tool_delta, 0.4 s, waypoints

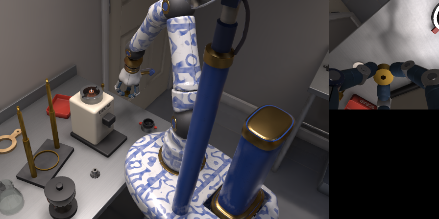R -57 939 1128, -9 98 18, -17 16 -97, 19, tips 0 -18 146, 15 8 146, -16 9 146. Base. Camera 1073, 7 67 74, 99 -11 0

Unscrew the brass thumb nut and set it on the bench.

R515504566489513530485t500514493i485491491m514491492
